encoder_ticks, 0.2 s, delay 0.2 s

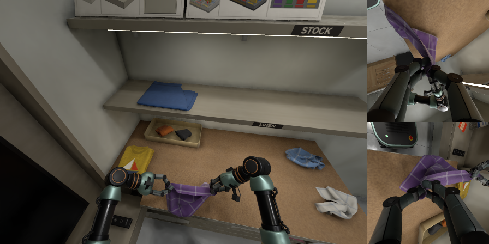R joints -2 5 115 40 -107 -75, 393 -132 977, 1 54 -84, 0 84 54, 0, tips 0 -15 143, 12 -3 144, -12 -4 145. L joints -7 3 109 57 -90 168, 404 64 977, 11 -80 -59, 92 -15 37, 0, tips 0 1 144, 12 -3 148, -12 -1 146. Torso joints 850. Base. Head 0 42. Camera 135 0 1619, 74 0 -67, 0 -100 0
2024,2110,3357,2506,826,1193,0,0,-15,143,12,-3,144,-12,-4,145,1973,2087,3284,2691,1025,3955,0,0,1,144,12,-3,148,-12,-1,146,850,0,0,2048,2049,2527

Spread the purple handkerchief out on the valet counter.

1991,2134,3398,2549,844,1229,0,0,4,134,12,-17,136,-12,-19,135,1952,2093,3321,2696,1019,3952,0,0,-22,129,12,20,135,-12,18,135,850,0,0,2048,2049,2527
